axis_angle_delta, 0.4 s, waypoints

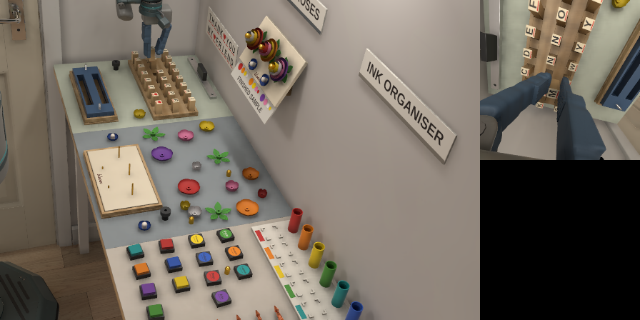R 660 66 954, 1 -1 -100, -96 28 -1, 17. Base. Camera -222 -1349 1886, 54 57 -62, 79 -60 13

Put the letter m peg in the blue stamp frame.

position: -14.5 2.8 0.0; rotation: 0.51 0.86 -0.03 1.0; gripper: 0.0
base: 0.0 0.0 0.0
